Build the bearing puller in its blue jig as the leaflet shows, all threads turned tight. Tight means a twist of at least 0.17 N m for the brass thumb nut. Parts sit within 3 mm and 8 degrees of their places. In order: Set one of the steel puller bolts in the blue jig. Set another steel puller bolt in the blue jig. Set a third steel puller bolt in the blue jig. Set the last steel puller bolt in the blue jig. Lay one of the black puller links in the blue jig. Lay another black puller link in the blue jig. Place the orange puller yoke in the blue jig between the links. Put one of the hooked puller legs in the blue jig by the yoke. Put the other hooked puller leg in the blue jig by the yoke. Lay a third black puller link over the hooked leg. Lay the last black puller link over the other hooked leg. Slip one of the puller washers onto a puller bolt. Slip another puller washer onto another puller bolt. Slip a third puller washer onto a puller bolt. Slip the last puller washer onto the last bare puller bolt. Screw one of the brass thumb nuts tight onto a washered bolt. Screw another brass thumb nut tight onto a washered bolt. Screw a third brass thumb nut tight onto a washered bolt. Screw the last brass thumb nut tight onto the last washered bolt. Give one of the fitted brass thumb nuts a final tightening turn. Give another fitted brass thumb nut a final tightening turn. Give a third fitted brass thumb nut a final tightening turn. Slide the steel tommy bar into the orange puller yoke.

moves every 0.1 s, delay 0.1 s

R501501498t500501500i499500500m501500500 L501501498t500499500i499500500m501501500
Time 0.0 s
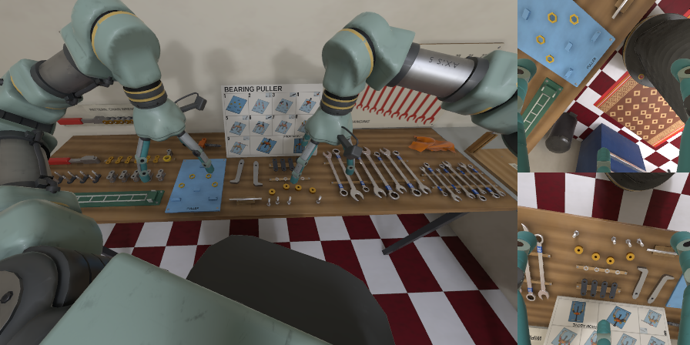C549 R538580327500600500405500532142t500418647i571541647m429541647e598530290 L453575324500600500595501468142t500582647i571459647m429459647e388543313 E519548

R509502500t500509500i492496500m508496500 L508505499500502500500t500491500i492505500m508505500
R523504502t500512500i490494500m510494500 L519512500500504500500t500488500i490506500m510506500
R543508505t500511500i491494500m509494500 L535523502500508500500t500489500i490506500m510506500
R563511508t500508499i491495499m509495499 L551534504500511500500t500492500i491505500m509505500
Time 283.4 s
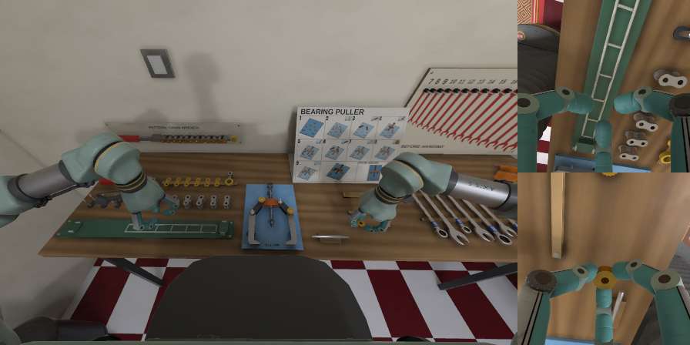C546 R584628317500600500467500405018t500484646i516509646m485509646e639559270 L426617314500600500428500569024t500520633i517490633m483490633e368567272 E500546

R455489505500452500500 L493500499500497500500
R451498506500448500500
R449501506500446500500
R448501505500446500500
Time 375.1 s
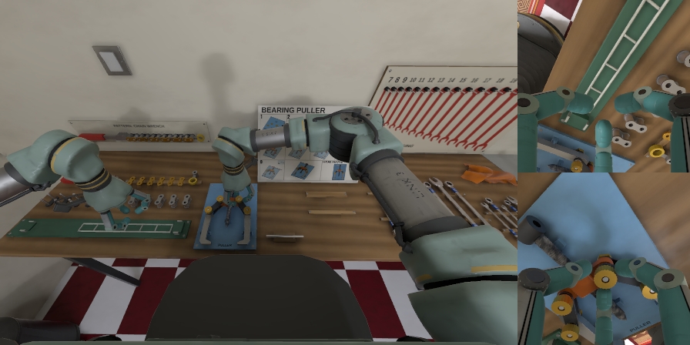C546 R484627338500600500536500407027t500478647i519510647m481511647e551550321 L408615313500600500412500548024t500520633i517490633m483490633e362563257 E500546

Rt500506500i499500500m505497500
Ri499500499m502498500
Rt500505498i492495496m506496497
Rt500513493i479488489m518489489
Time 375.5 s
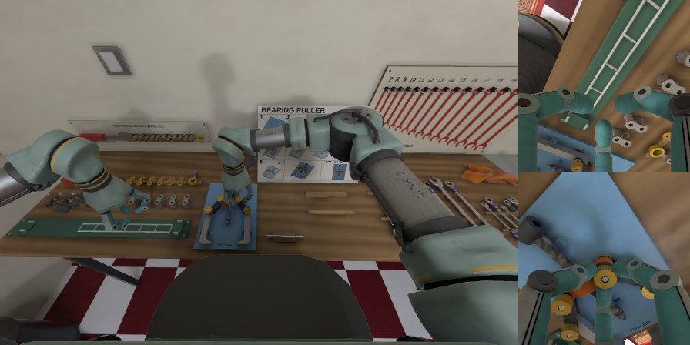C546 R484627338500600500536500407021t500483648i518510647m484509648e551550321 L408615313500600500412500548024t500520633i517490633m483490633e362563257 E500546

Rt500519489i473484483m525486483
R501500498500502500500i474485484
R501500498500505500500
R501500498500509500500
R501500498500512501500
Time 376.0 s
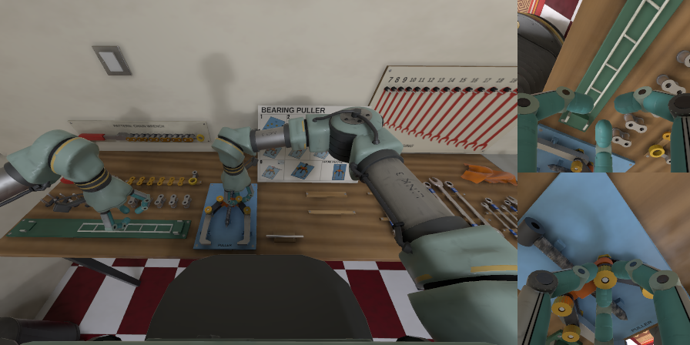C546 R484628338500600500534500406018t500484646i516509647m485509646e551550321 L408615313500600500412500548024t500520633i517490633m483490633e362563257 E500546

R501500498500515501500
R501500498500516500500
R501500498500516500500
R501500498500517500500t500520488i470487481m524483482
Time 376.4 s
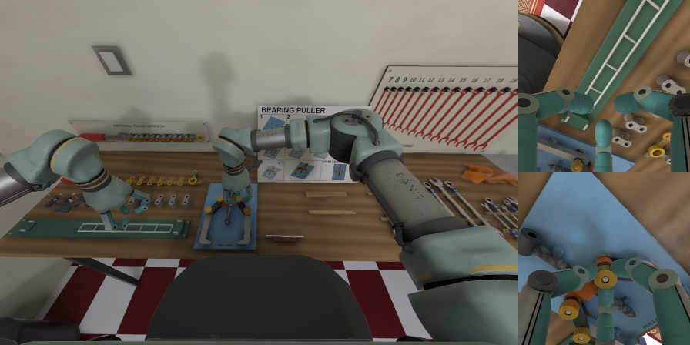C546 R484628338500600500519500402018t500484646i517507647m487510646e551551321 L408615313500600500412500548024t500520633i517490633m483490633e362563257 E500546

R502500498500517500500t500522487i467487478m526480480
R502500498500517500500t500524485i463486475m528478477
R502500497500516500500m527478477
R502499497500516500500i463487475
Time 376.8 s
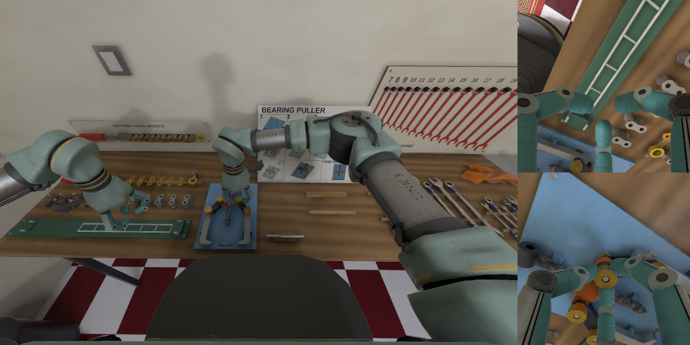C546 R484628338500600500501500400018t500485646i518506647m488511646e551552321 L408615313500600500412500548024t500520633i517490633m483490633e363563257 E500546

R502499497500516500500i463488475m526477477
R502499497500517500500
R502499497500517500500
R501500497500517500500
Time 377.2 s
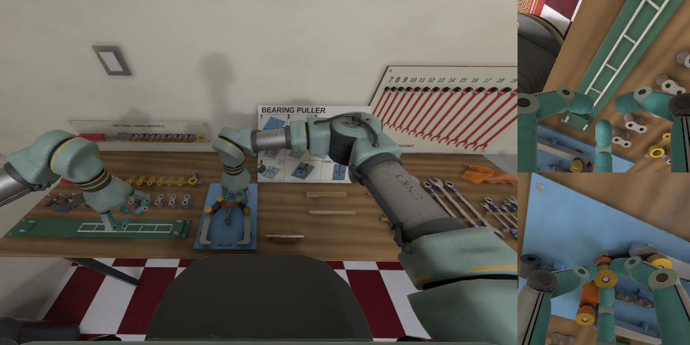C546 R484628338500600500484500401017t500485646i518506647m488511646e552553321 L408615313500600500412500548024t500520633i517490633m483490633e363563257 E500546

R501500497500517500500t501524485i462489475m526476477
R501499497500517500500
R501499497500517500500
R501499497500517500500
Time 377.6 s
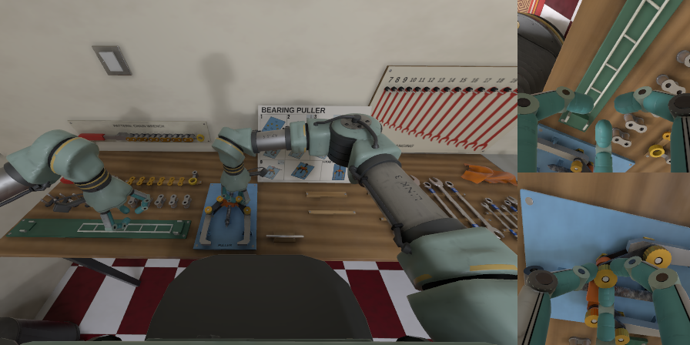C546 R484628338500600500467500406018t500485646i518506647m488511646e552554321 L408615313500600500412500548024t500520633i517490633m483490633e363563257 E500546

R501500497500517500500t501524485i461490475m525475477
R501500497500517500500
R501499497500517501500
R501499497500517501500t501525484i461492474m524474477
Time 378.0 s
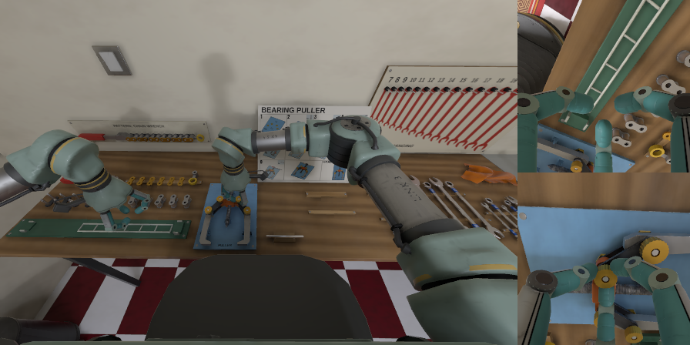C546 R484628338500600500451500413017t500484646i518506647m488511646e552555321 L408615313500600500412500548024t500520633i517490633m483490633e362563257 E500546

R501499497500517501500t501525484
R501499497500516500500t501525485
R501499497500513500500t501524485
Rt501524485m525474477
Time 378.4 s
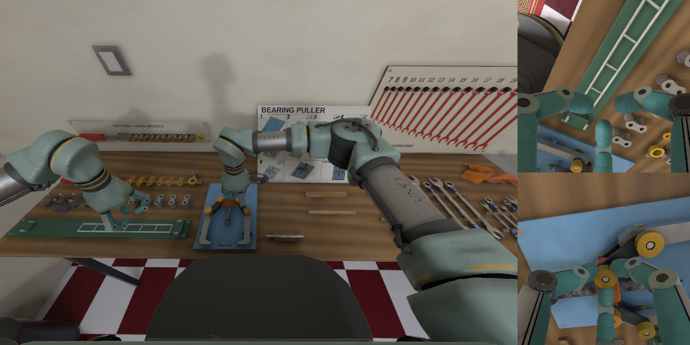C546 R484628338500600500437500422017t500485646i517507647m487510646e552556321 L408615313500600500412500548024t500520633i517490633m483490633e362563257 E500546

Rt501524485i461492474m524473477
Rt501525485
Rt501525485i460493474
Rt501525485
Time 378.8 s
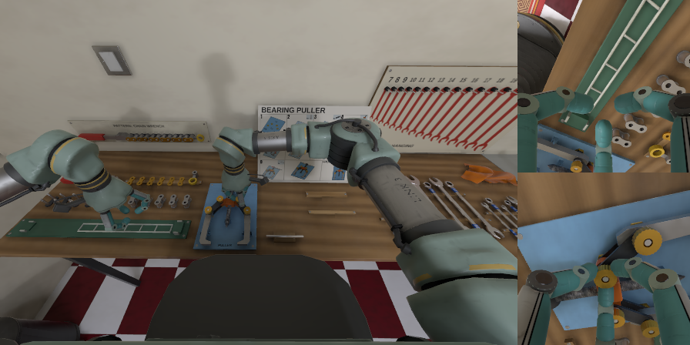C546 R484628338500600500434500425017t500485646i517507647m487510646e552556321 L408615313500600500412500548024t500520633i517490633m483490633e362563257 E500546

Rt501519489i468491480m522480482
Rt500507497i489497496m507492496
Rt500499500i501500500m499500500
Rt500498500i502502500m498501500
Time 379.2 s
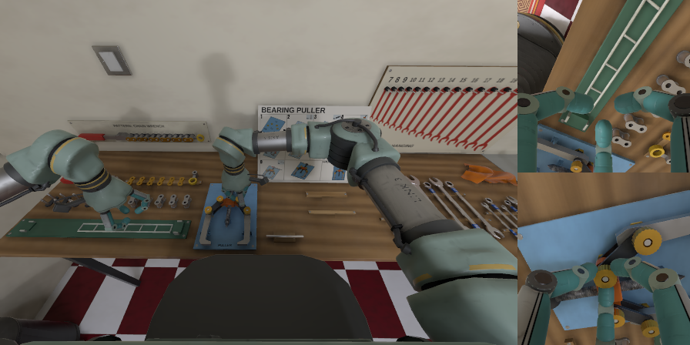C546 R484627338500600500434500425019t500484646i518506647m487511646e552556321 L408615313500600500412500548024t500520633i517490633m483490633e362563257 E500546

Rt500497500i502503500m497501500
Rt500497499i503503499m497501499
Rt500492500i505505500m493502500
Rt500493500i503504500m493502500
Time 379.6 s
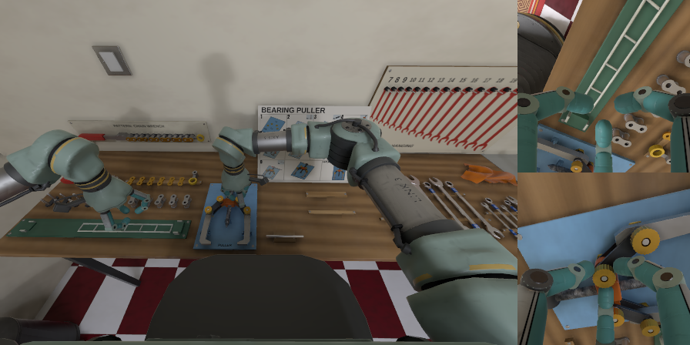C546 R484627338500600500433500426026t500480646i521509647m484512646e552556321 L408615313500600500412500548024t500520633i517490633m483490633e362563257 E500546

hold
Rt500499500i500502500m497500500
hold
hold
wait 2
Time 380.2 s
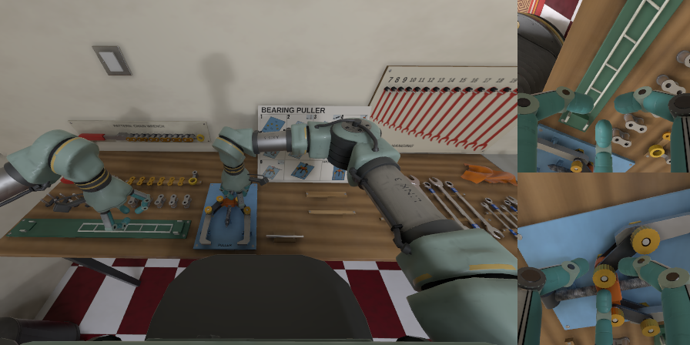C546 R484627338500600500433500426037t500474646i523513647m477513646e552556321 L408615313500600500412500548024t500520633i517490633m483490633e362563257 E500546

R501498498
R501488498
R502478496500497500500
R512474482500487500500
R523480467500476500500
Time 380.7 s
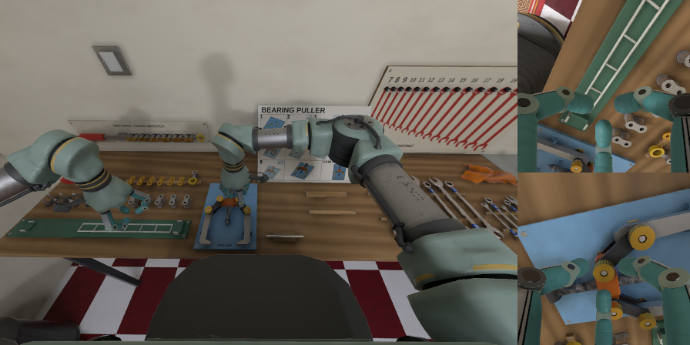C546 R484623338500600500434500425037t500474646i523513647m477513646e552554321 L408615313500600500412500548024t500520633i517490633m483490633e363563257 E500546

R527497462500473500500
R523512468500478500500
R514516480500487500500
hold
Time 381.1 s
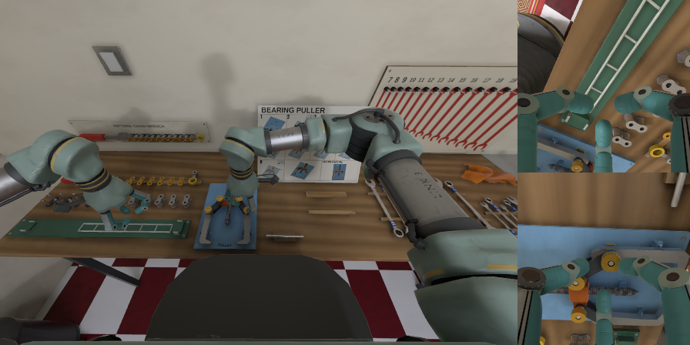C546 R491622328500600500455500411037t500474646i523513647m477513646e560551321 L408615313500600500412500548024t500520633i517490633m483490633e362563257 E500546

R502505495
R501502497500499500500
hold
hold
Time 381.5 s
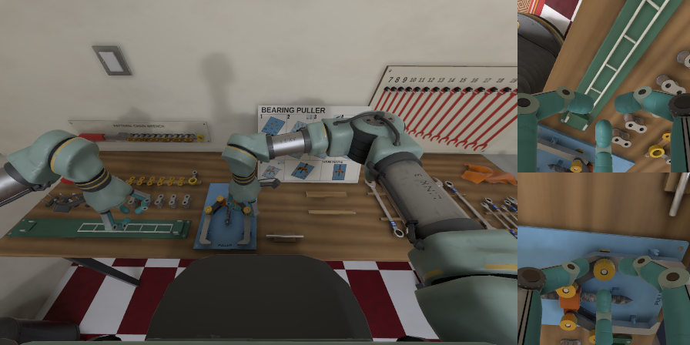C546 R492624327500600500458500409037t500474646i523513647m477513646e561552321 L408615313500600500412500548024t500520633i517490633m483490633e363563257 E500546

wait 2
R501504499
R501507499
R502510499
R501509499
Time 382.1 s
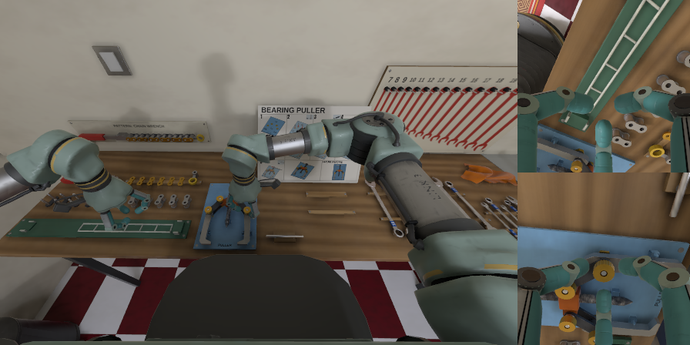C546 R492625327500600500459500409037t500474646i523513647m477513646e561553321 L408615313500600500412500548024t500520633i517490633m483490633e362563257 E500546

R501507498
hold
hold
hold
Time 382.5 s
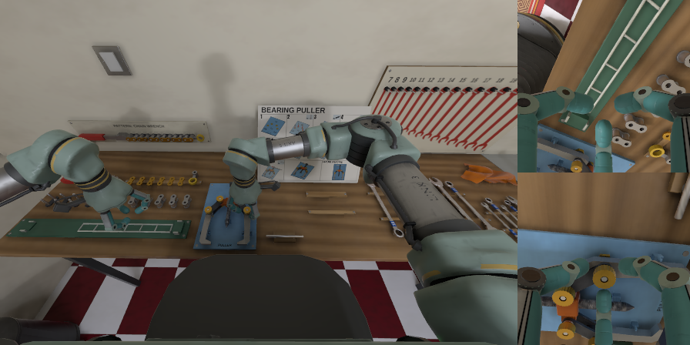C546 R492627327500600500459500409037t500474646i523513647m477513646e561554321 L408615313500600500412500548024t500520633i517490633m483490633e362563257 E500546

hold
Rt500505500i495497500m504498500
R501500499
Rt500505500i495497500
Rt500505500i495497499m504498500
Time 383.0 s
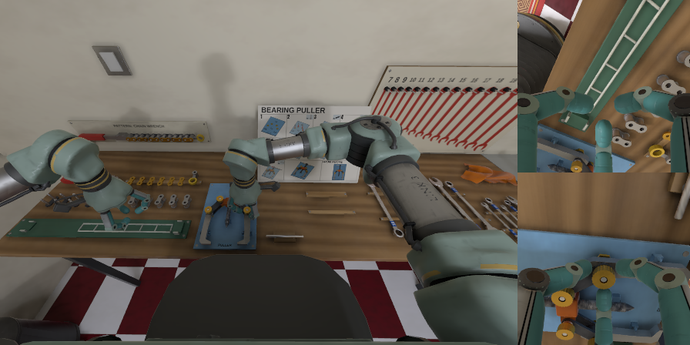C546 R492627327500600500459500409029t500478646i519511647m480512646e561555321 L408615313500600500412500548024t500520633i517490633m483490633e362563257 E500546

Rt500505500i495497499m504498500
Rt500505500i495497500m504498500
Rt500500499i499500500m504497500
Rt500505498i494496497m505496498
Rt500515493i481489489m517490490
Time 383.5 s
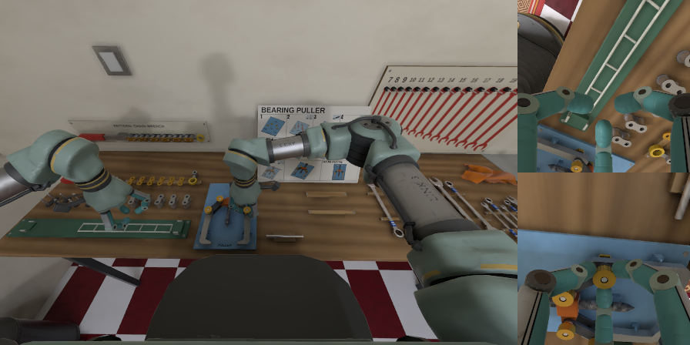C546 R492627327500600500459500409022t500481647i517510647m484510647e561555321 L408615313500600500412500548024t500520633i517490633m483490633e362563257 E500546

Rt500520490i476486484m523487485
R501500498500501500500
R501500498500503500500m521487486
R501500498500507500500t500517491
R501500498500511500500t500518490i475487484m522486485
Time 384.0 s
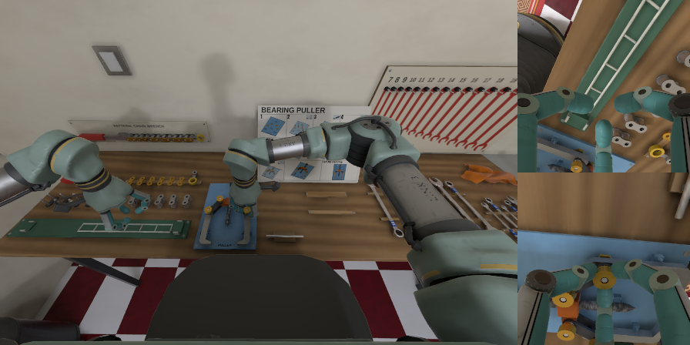C546 R492628327500600500457500410018t500484646i516508646m485510646e561555321 L408615313500600500412500548024t500520633i517490633m483490633e362563257 E500546

R501499498500514500500t500521488i472485481m525484482
R501499498500516500500t500523486i469484477m527482479
R501499498500516500500t500524485i468484476m528481478
R501500498500517500500i467485476m527480478
